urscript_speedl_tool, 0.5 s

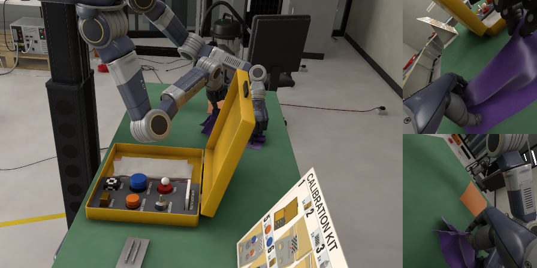R 94 659 1331, 26 97 0, 5 -2 100, 0, tips 15 39 123, 17 52 125, 7 45 63, -10 43 56, -22 41 51. L 236 755 1310, 3 100 -2, 5 2 100, 44, tips 15 -6 124, 15 -87 125, 7 -43 74, -9 -40 66, -21 -39 59. Base. Camera 771, 3 50 87, 100 -6 0

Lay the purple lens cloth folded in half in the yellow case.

speedl(in_tool([0.000, 0.000, 0.000, 0.00, 0.00, 0.00]), a=5) # right
rq_move(255) # right
set_thumb([0.000, 0.000, 0.000]) # right
set_index([0.000, 0.000, 0.000]) # right
set_middle([0.000, 0.000, 0.000]) # right
set_ring([0.000, 0.000, 0.000]) # right
set_little([0.000, 0.000, 0.000]) # right
speedl(in_tool([0.001, 0.000, -0.001, 0.00, 0.00, 0.00]), a=5) # left
rq_move(164) # left
set_thumb([0.000, -0.007, 0.000]) # left
set_index([0.000, 0.007, 0.000]) # left
set_middle([-0.001, 0.000, 0.000]) # left
set_ring([-0.001, 0.000, 0.000]) # left
set_little([0.001, 0.000, 0.001]) # left
set_base([0.000, 0.000, 0.000])
